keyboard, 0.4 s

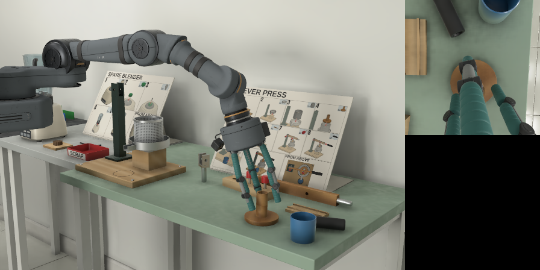R 148 430 1200, 30 94 -16, 2 -17 -98, 59. Base. Camera 484, 0 22 98, 100 0 0

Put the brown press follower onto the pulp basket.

> f1 w1 x36
